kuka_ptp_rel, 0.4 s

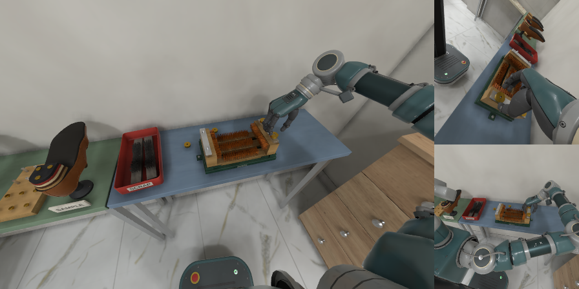R joints 110 65 -108 87 134 -82 -78, 495 -269 942, 0 0 -100, -13 99 0, 36, tips 15 21 124, 23 72 126, 6 73 125, -10 41 66, -21 39 59. Torso joints 580. Base. Camera 131 -13 1299, 66 -7 -75, -11 -99 0

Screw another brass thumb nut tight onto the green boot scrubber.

PTP_REL {A1 -1.27, A2 -0.47, A3 -0.17, A4 -0.29, A5 -0.40, A6 0.61, A7 -0.28}
